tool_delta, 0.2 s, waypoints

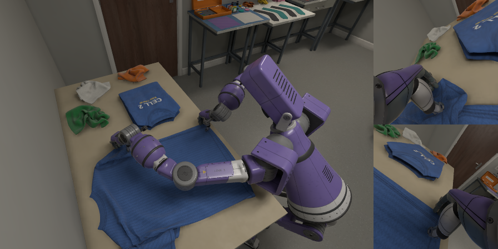R 110 877 813, -1 100 2, -48 -2 88, 39, tips 15 20 124, 21 74 125, 4 74 125, -13 75 122. L -303 875 662, -3 100 1, 80 3 -60, 39, tips 15 -20 125, 21 -74 125, 4 -74 125, -12 -74 121. Base. Camera 1697, 1 73 69, 100 -2 0

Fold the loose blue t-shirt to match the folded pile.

R500500500500500500499t500500500i500499500m500500500r500500500 L500500500500500500467t502472492i500515497m500508498r500506500 B500500500
